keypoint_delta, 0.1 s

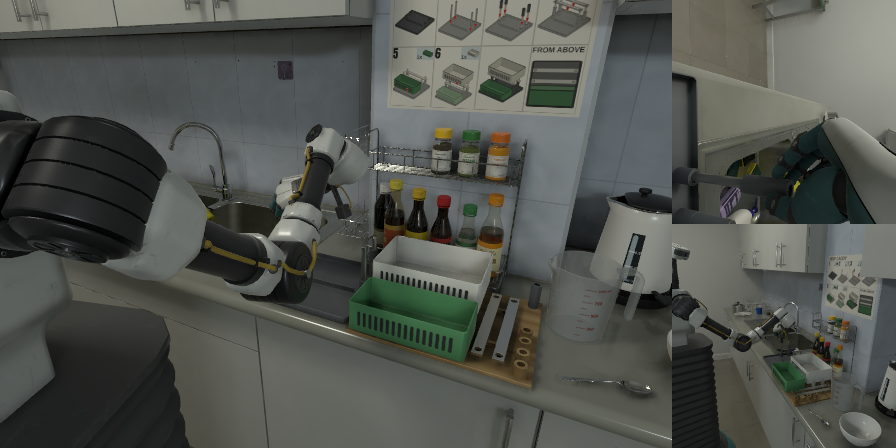R -111 370 936, -17 77 62, -98 -4 -21, 13, tips 15 33 125, 21 61 125, 4 62 126, -12 56 122, -28 58 110. Base. Camera 1376, 0 38 92, 100 1 0

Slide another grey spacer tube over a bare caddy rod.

R501509500486499497512500502t499508498i501497499m501495498r500500500l500500500 B500500500
